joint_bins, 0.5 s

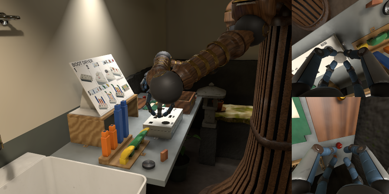R joints 74 52 -81 98 34 -80 69, 741 -541 83, 42 -20 -88, 51 -75 41, 37, tips 0 -29 179, 28 0 179, 0 29 179, -28 0 179. L joints 53 69 -100 135 63 -99 3, 479 152 141, 7 3 -100, -18 98 2, 37, tips 0 28 178, 28 0 179, 0 -28 179, -28 0 179. Torso joints 392. Base. Camera 237 1239 555, 27 -92 -28, -96 -27 -3

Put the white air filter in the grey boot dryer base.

128 128 128 128 128 128 128 50 128 128 128 128 128 128 128 128 128 128 128 128 116 114 114 116 122 135 126 28 128 128 128 128 128 128 128 128 128 128 128 128 128 128 128 128
